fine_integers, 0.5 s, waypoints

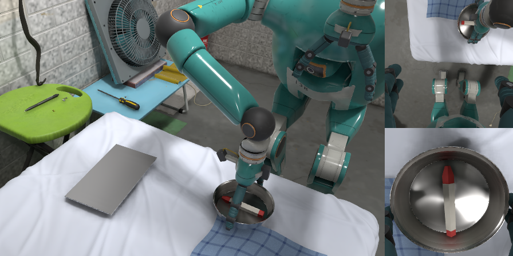R 547 -43 33, -1 1 -100, -100 0 1, 126, tips 0 -81 142, 12 83 141, -12 83 141. L 435 62 352, 0 0 -100, 0 -100 0, 126, tips 0 75 145, 12 -74 147, -12 -74 147. Camera 1195 126 718, -73 -36 -59, -48 87 6
54750,-4317,3311,-22178,22200,178,12610,0,-8136,14165,1152,8308,14096,-1151,8258,14146,43518,6211,35229,31412,21,-3,12610,0,7514,14545,1152,-7401,14657,-1152,-7402,14656

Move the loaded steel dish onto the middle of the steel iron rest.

54676,-4866,3974,-22175,22202,170,12610,0,-4690,15012,1151,5508,14996,-1151,5160,15086,43518,6209,35228,31412,21,-5,12610,0,7514,14545,1151,-7401,14657,-1152,-7402,14656
